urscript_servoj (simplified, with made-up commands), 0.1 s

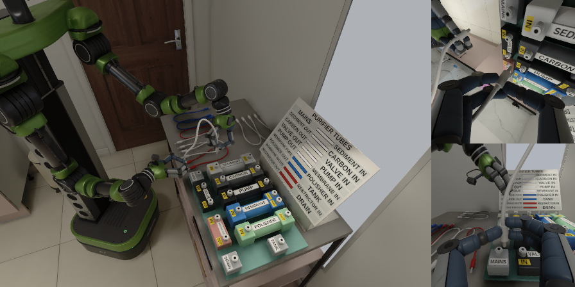R joints 11 5 110 86 -88 20, 613 -107 1021, 81 58 1, 58 -81 9, 4, tips 0 -10 125, 12 11 130, -12 12 131. L joints -12 50 74 12 -92 -113, 729 -49 1057, -5 -74 -67, 78 39 -49, 0, tips 0 7 128, 12 -15 132, -12 0 127. Torso joints 549. Base. Camera 870 -717 1757, -16 70 -70, 97 23 1
right: servoj([0.1862, 0.0808, 1.9112, 1.5019, -1.5283, 0.3464])
right: rq_move(247)
right: set_thumb([0.000, -0.010, 0.125])
right: set_index([0.012, 0.011, 0.130])
right: set_middle([-0.012, 0.012, 0.131])
left: servoj([-0.2135, 0.8751, 1.3001, 0.2148, -1.6102, -1.9805])
left: rq_move(255)
left: set_thumb([0.000, 0.007, 0.128])
left: set_index([0.012, -0.015, 0.132])
left: set_middle([-0.012, 0.000, 0.127])
set_torso([0.549])
set_base([0.000, 0.000, 0.0000])

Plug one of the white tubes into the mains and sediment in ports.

right: servoj([0.1808, 0.0734, 1.8996, 1.5006, -1.5222, 0.3274])
right: rq_move(255)
right: set_thumb([0.000, 0.009, 0.110])
right: set_index([0.012, -0.008, 0.117])
right: set_middle([-0.012, -0.008, 0.118])
left: servoj([-0.2014, 0.8547, 1.3564, 0.2074, -1.6396, -1.9732])
left: set_thumb([0.000, -0.002, 0.122])
left: set_index([0.012, 0.000, 0.125])
left: set_middle([-0.012, 0.002, 0.125])
set_base([0.000, 0.000, -0.0002])
